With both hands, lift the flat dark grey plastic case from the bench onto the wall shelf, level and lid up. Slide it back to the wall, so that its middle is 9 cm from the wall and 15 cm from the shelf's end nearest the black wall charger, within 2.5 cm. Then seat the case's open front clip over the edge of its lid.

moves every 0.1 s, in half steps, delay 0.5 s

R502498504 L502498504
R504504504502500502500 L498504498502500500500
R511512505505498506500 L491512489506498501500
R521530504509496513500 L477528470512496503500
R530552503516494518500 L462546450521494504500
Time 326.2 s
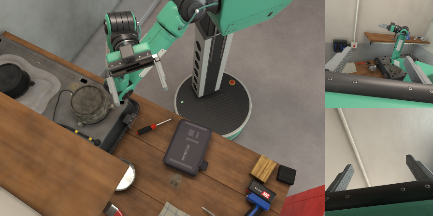C566 R477646322526507404596492526110e443732381 L611630401415507447447491584110e700705409

R538566502523494524500 L451564437525492505500
R542574501525494525500 L446576432525492505500
R545578503527492527500 L447584435523492504500
R547578505527492527500 L449592441521492504500e456572501
R545576507527492527500 L452598449516494502500e455584511
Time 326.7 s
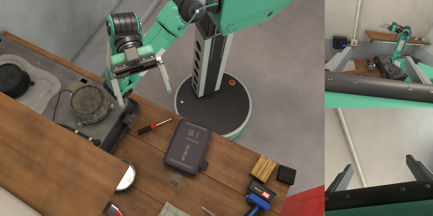C566 R482655322528519406596500528110e442733383 L604638392417512446444480581110e697708408

R545578509527492525500 L457602456510496503500
R543578509529490525500 L462608464506496501500
R542578512529490525500 L467612473504498502500
R538580514527490525500 L472614483
R536580514525488525500 L477616489498500502500
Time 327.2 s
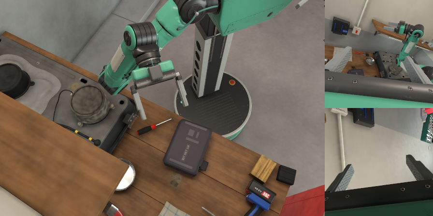C566 R493674322526546415592514535110e436729387 L591659376420519444441465572110e687726408

R534580516525486525500 L481616496496500502500
R530582519525486523500 L486618502498502504500
R526582519523486522500 L492620505499504506500
R522582520523484522500 L495620509501504506500
R520580520521484522500 L497618510503502508500e515522601
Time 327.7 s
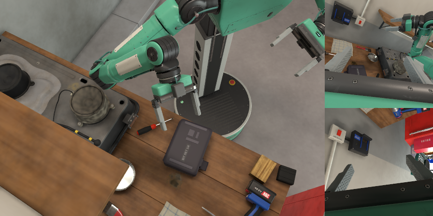C566 R503696323519571432584525549110e430719389 L582689368420519443441462571110e679750425

R518580520520484520500 L499620512505502509500
R514580521518482520500 L502620514507504511500
R512582521518482520500 L504620514509504513500
R512584521518480520500 L505616511511504513500
R510584521518480520500 L505610509516504514500
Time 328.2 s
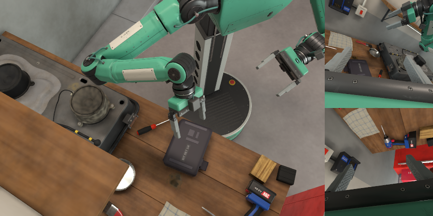C566 R510719327510586451570529565110e427710387 L579721368418515445445458572110e679763455

R509586523518480520500 L507604509518504514500
R509586525518478520500 L507600509518502516500e477518533
R507586523516478520500 L507602507522502518500e450534542
R505584524516478520500 L505610508526504519500e436538539
R503586524516480520500 L505612506530504521500e437532527
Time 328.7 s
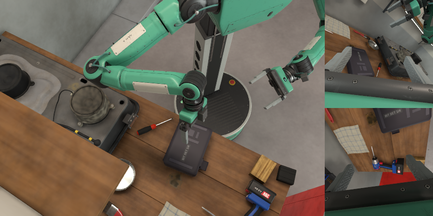C566 R514742332500595467552528581110e431714384 L580753370415509449453445569110e686761469

R505586524516480518500 L506614501535502522500e441528513
R505588524516478518500e525528489 L508612499537502522500e449524498
R502586522516478520500e524520483 L508608497539504522500e454520485
R500584520516478520500 L508604497541504524500e459518474
R500586522516478518500 L508602495541502524500
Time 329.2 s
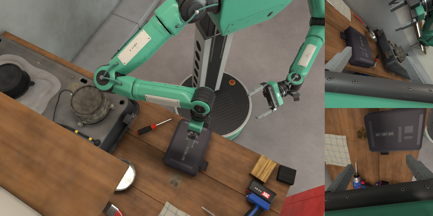C566 R515766338486597482529522593110e437725382 L582782371412505453466424555110e674769479

R500582522516478518500e528520483 L505594493539502522500
R500576522514480519500e530514479 L505582493538502520500
R500558516511484513500e525518489 L506564495532502515500
R501538512507490507500e518518498 L504542498521500510500
R501518508502494504500 L502520500511500505500
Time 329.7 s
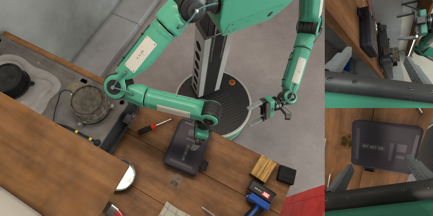C566 R515790343471595493507510599110e444733380 L584812370410501457487404524110e661774475

R500506504500498502500
hold
hold
hold
hold
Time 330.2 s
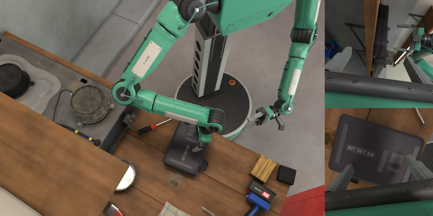C566 R515804346461592497493500600110e450737377 L585827368409500458500400500110e655776467

R500496504
hold
R502496504
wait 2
R498500502
R486510498
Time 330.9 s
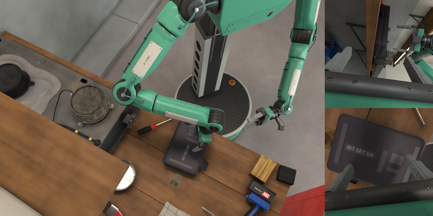C566 R515804346461592497493500600110e450737377 L585827368409500458500400500110e655776467

R471522493
R459536490
R456548489
R469550491
R488542497500500500500
R498532502
R502522504
